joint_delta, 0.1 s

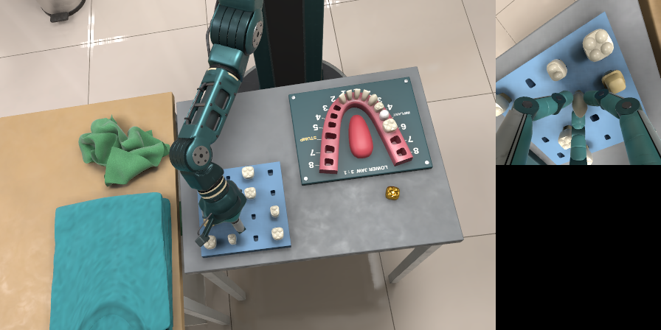R joints 20 32 53 37 -65 113, 579 -117 51, 1 0 -100, -80 -60 -1, 17, tips 0 -17 153, 14 8 153, -14 8 153. Torso joints 774. Base. Camera 868 64 1110, -36 -13 -92, -3 99 -12

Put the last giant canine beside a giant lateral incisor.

R501489556489464528484t500508496i489494494m511494494 B500500500
